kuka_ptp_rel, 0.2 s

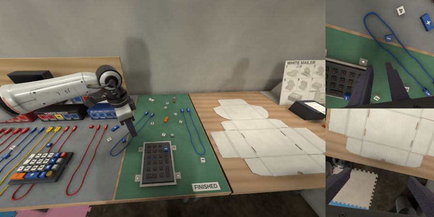R joints 33 126 -26 97 121 -98 -9, 257 -561 271, 0 0 -100, 0 -100 0, 128. L joints 93 27 -90 92 -86 86 -6, 487 76 88, 3 -9 -100, 94 33 0, 28. Torso joints 296. Base. Head -8 39. Camera 155 -12 476, 77 -11 -63, -14 -99 0

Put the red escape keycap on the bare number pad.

L: PTP_REL {A1 -0.80, A2 7.82, A3 0.68, A4 -0.05, A5 -1.34, A6 -2.51, A7 5.07}
